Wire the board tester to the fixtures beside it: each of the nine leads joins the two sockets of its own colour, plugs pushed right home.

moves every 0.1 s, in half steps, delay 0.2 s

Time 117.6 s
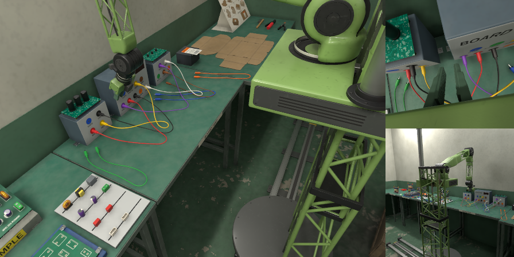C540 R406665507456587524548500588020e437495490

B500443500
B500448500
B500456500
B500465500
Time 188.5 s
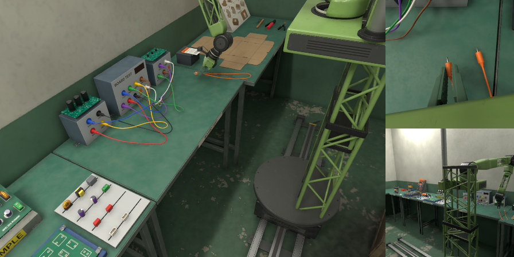C540 R495689587442581508513499599011e500531613

hold
hold
hold
R490496490500502500500
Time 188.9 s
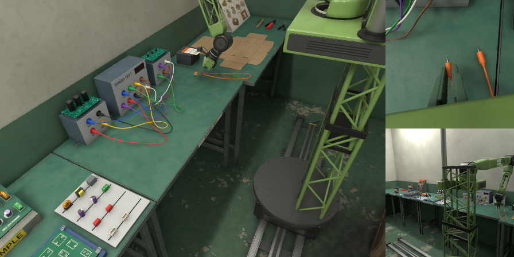C540 R496689587442581508513500599011e501531613

R478490476500504500500
R459482454500510500500
R443474438500514500500
R435470426502516499500
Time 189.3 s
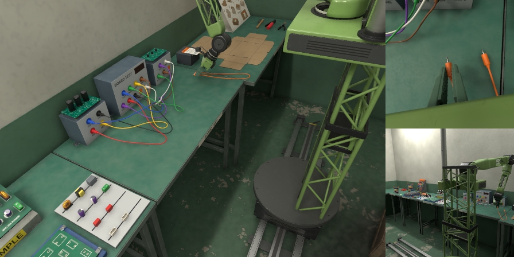C540 R491686582442581510517500599011e493529605

R431470424502516499500
R430470422500516500500
R430470422500516500500
R428472423500516500500
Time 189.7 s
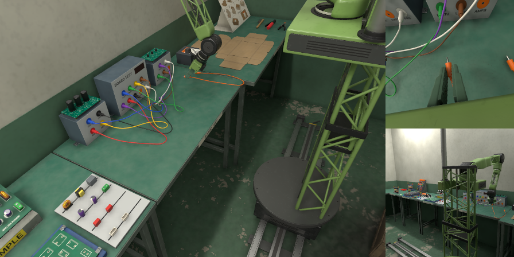C540 R476680566444581517529500596011e475521575

R424474423500516500500
R420480425500516500500
R422486428502516499500
R431490440502514499500
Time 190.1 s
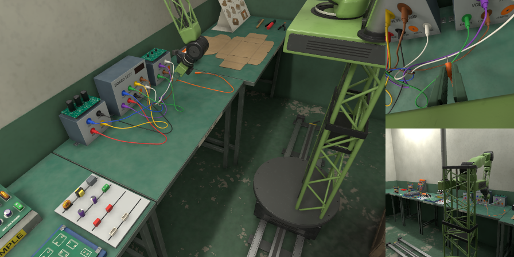C540 R460675549447581523540500592011e463512544

R446492452500510500500
R466494471500506500500
R481496485
hold
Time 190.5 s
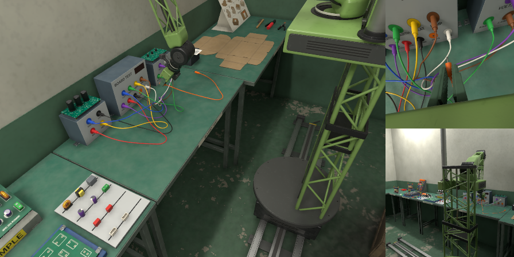C540 R448673539449581528547499588011e460508525

R499500498
hold
hold
R498500505488502507500
R494500510477502512500
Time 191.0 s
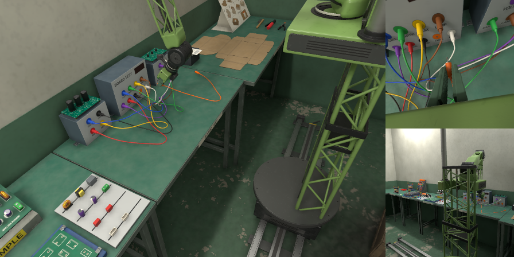C540 R447673538449581528547499588011e460508524

R492500514470500516500
R489500513469500519500
R491498512469500519500
R491498512467498518500
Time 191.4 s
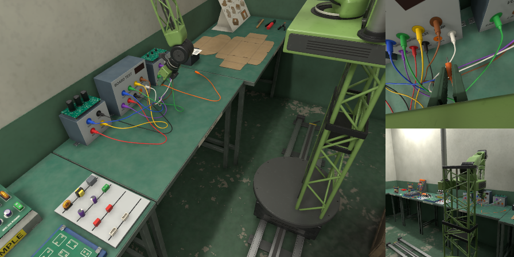C540 R446673540442580516548518586011e462509537

R491498512467498518500
R488500511468500517500
R481508508477500512500
R472520504488500507500
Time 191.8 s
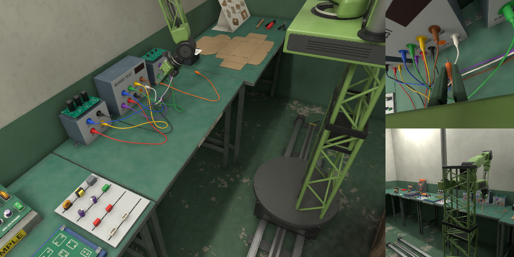C540 R443672543431572496543546578012e466514553

R455540497
R439554492
R438550491
R449538489
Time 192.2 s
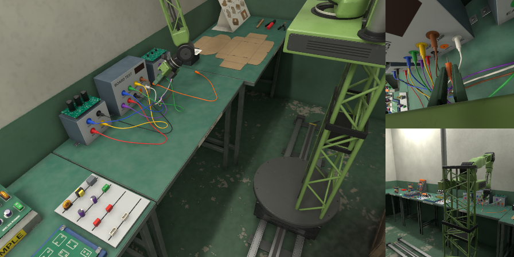C540 R436679543429570491541552575012e464522553

R466522491
R482510496
hold
R500500500
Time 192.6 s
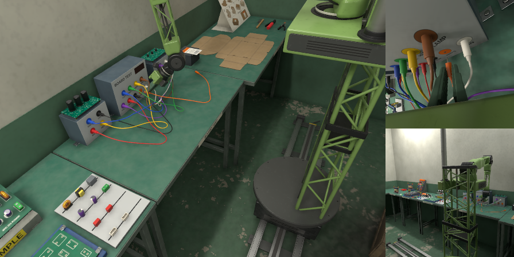C540 R426686541429570492541551575012e462527549

hold
hold
R495500503
R489500504
R486500508
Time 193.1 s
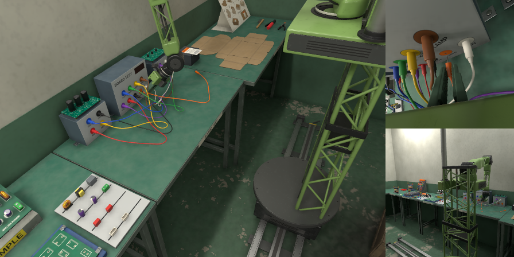C540 R425686541429570492541551575012e462527549

R486500508
R484500509
R481500511
R479500511
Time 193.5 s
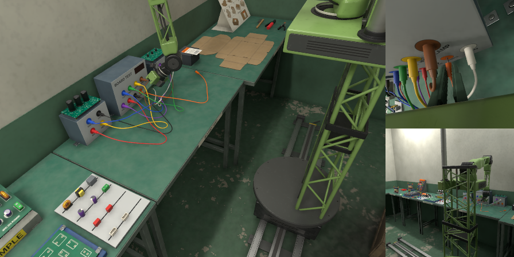C540 R422686542429570492541551575012e462527549

R479500511
hold
hold
R488500507
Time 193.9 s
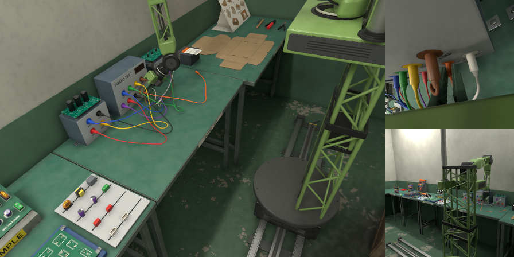C540 R420686543429570492542550576011e462526549

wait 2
R493500504
R500500500499498503510
R501500502498498501508
R501500502
hold
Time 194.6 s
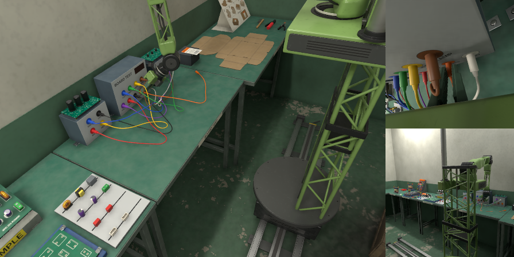C540 R421686543428569492541551576020e462527550

R500498500
R510490501
R523476504
R545456507
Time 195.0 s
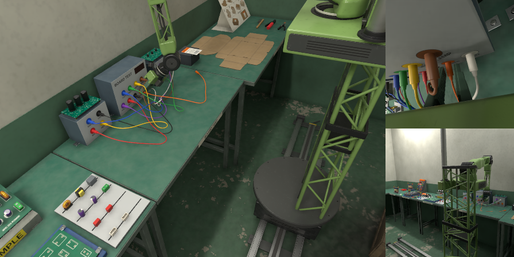C540 R421685543428569492541551576020e463526550

R565438510
R575438516502502499500
R576448527503504496503
R582470546506508490500
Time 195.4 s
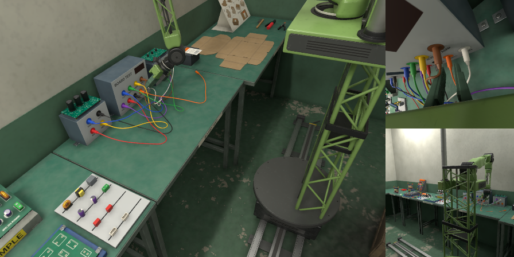C540 R432675545429570492541551576020e467515555

R588490566512514484500
R590504578514516483500
R585510581515516481500
R583518585515516481500
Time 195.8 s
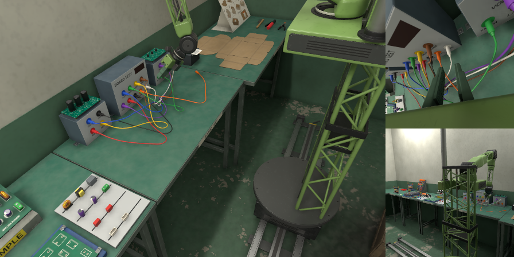C540 R450670556434575502551542575023e473509566

R579524587515516481500
R578530589514516483500
R577530590514514483500
R576530589514514483500
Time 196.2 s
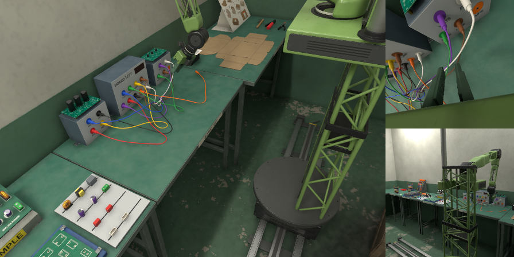C540 R468674575446582517564527572023e480510579

R576530589514514483500
R577530588514514483500
R574528585512514484500
R564524572511512487500
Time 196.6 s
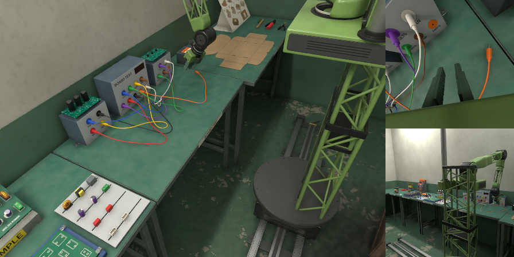C540 R485680594458586530573512567023e488515594

R551520556508510489500
R534512536505506493500
R517506518
R506502506
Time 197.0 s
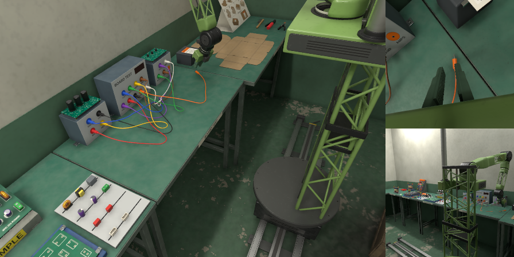C540 R497685608469587539579501561023e495519604

hold
hold
R496508500502508499500
R492516498502514499500
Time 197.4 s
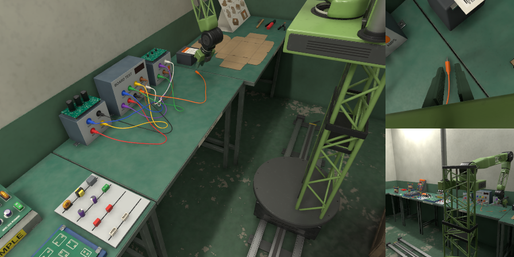C540 R499686610469587539579500561023e495520604

R488528495500516500500
R489536497500518500500
R490540503499512498500
R490538507500504500494
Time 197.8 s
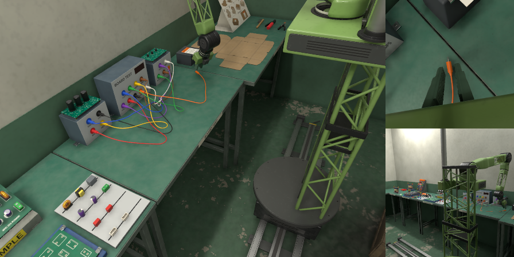C540 R496692609475587543586500550023e490525600

R498528508
R500516504500500500500
R498504501
hold
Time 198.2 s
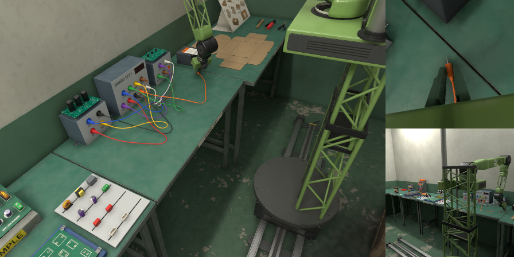C540 R496697611475587544587500550017e489531600

R500500500500500500483
hold
R500500500
hold
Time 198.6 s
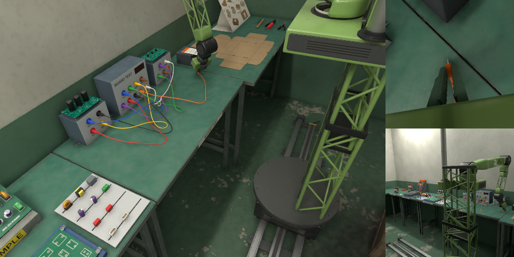C540 R496697611475587544587500550012e489531600

hold
hold
R497486495500496500500
R490472490498492501500
R473454483494482506500
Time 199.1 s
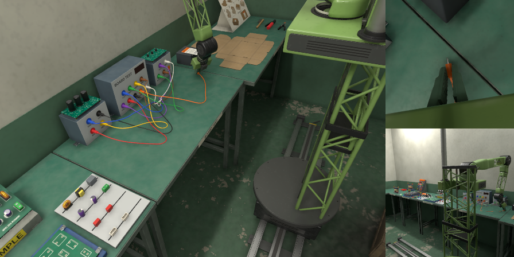C540 R495697610475587543586500551012e489530600

R457446480490472507500
R446446484491466509500
R440452485490464510500
R436454487490464510500
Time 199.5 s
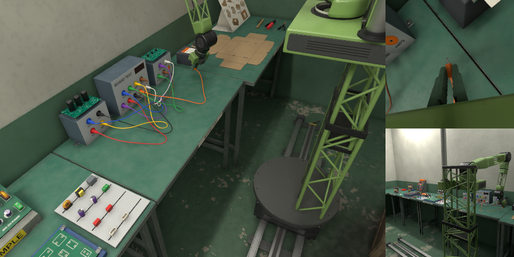C540 R487686607464587534576506565012e492518600

R436454487490464510500
R440456485490468510500
R447462486490472507500
R463474491494480506500
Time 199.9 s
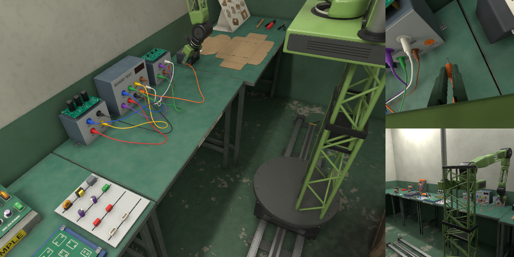C540 R474676603451586517556516581012e495507600

R481488494496488505500
R493496499
R498498501
hold
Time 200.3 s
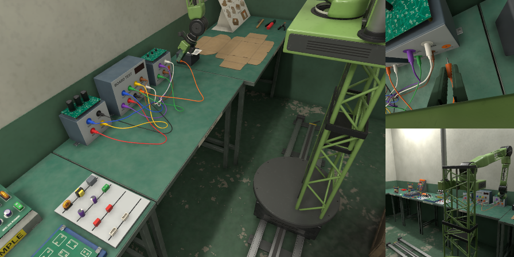C540 R468673602448585508547521586012e497504601

hold
R494510501
R487520500
R474538503
R468552504
